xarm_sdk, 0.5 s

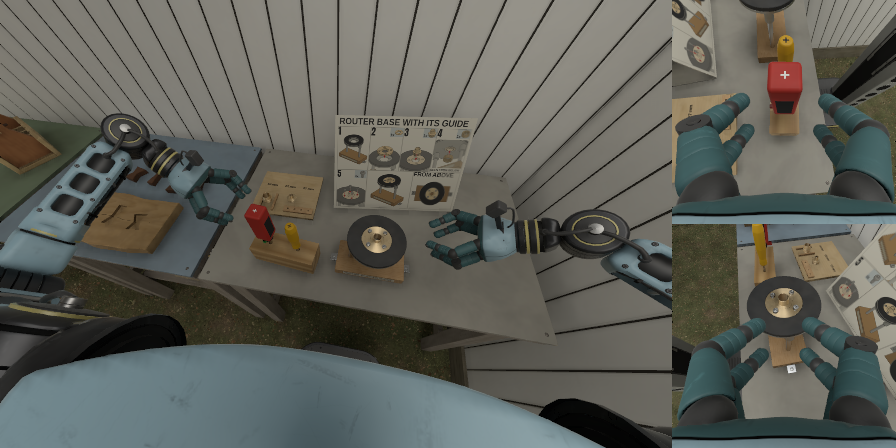R 389 -160 229, 15 81 -57, 98 -18 0, 35, tips 18 -26 130, 19 26 131, -19 25 131, -19 -25 131. L 400 308 229, -7 -72 -69, -100 9 0, 67, tips 18 41 131, 19 -41 131, -19 -41 131, -19 41 131. Base. Head 10 57. Camera 121 13 651, 53 9 -84, 17 -98 0
right.set_servo_cartesian([389.4, -159.5, 228.7, 180.0, -55.2, 79.6])
right.set_gripper_position(265)
right.move_thumb(18.2, -25.5, 130.5)
right.move_index(18.6, 25.6, 131.0)
right.move_middle(-18.6, 25.2, 130.8)
right.move_ring(-18.6, -25.2, 130.9)
left.set_servo_cartesian([400.0, 307.9, 228.5, 179.9, -46.0, -95.2])
left.set_gripper_position(507)
left.move_thumb(18.5, 41.4, 131.1)
left.move_index(18.6, -41.4, 131.2)
left.move_middle(-18.6, -41.2, 130.8)
left.move_ring(-18.6, 41.4, 131.2)
base.move(0.0, 0.0, 0.0)
head.move(10.1, 57.1)

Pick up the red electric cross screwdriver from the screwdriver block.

right.set_servo_cartesian([389.4, -159.5, 228.8, 180.0, -55.3, 79.6])
right.set_gripper_position(263)
right.move_thumb(18.2, -25.4, 130.5)
right.move_index(18.6, 25.3, 130.9)
right.move_middle(-18.6, 24.6, 130.6)
right.move_ring(-18.6, -25.4, 130.9)
left.set_servo_cartesian([396.7, 279.4, 196.9, 179.9, -46.0, -95.2])
left.move_thumb(18.5, 41.6, 131.1)
left.move_middle(-18.6, -41.5, 130.8)
left.move_ring(-18.6, 41.4, 131.0)
head.move(10.0, 57.0)
